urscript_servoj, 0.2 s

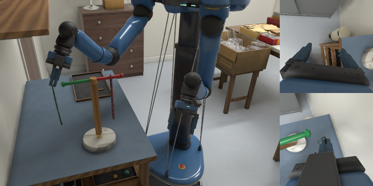R joints -7 58 77 1 -101 -44, 775 -126 310, 55 9 -83, 67 -64 37, 5. L joints 13 -5 137 0 -101 -150, 450 296 85, 49 10 -87, 61 -75 25, 94. Torso joints 617. Base. Camera 1244 710 777, -67 -55 -50, -63 78 0
servoj([-0.1219, 1.0073, 1.3460, 0.0200, -1.7670, -0.7662]) # right
rq_move(243) # right
servoj([0.2186, -0.0897, 2.3846, 0.0053, -1.7713, -2.6165]) # left
rq_move(1) # left
set_torso([0.617])
set_base([0.000, 0.000, 0.0000])

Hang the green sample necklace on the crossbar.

servoj([-0.1463, 1.0626, 1.3154, 0.0355, -1.7201, -0.8032]) # right
rq_move(254) # right
set_base([0.000, 0.000, -0.0001])
